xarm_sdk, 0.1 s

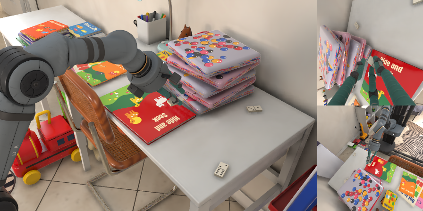R 787 78 108, 65 3 -76, -33 -89 -32, 30. Base. Camera 306 -511 653, 46 65 -61, 82 -57 0
arm.set_servo_cartesian([787.4, 78.2, 107.7, -157.2, -34.1, -33.9])
arm.set_gripper_position(198)
base.move(0.0, 0.0, 0.0)

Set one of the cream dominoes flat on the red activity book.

arm.set_servo_cartesian([786.2, 109.5, 75.7, -157.2, -33.6, -31.4])
arm.set_gripper_position(3)
base.move(0.0, 0.1, 0.0)
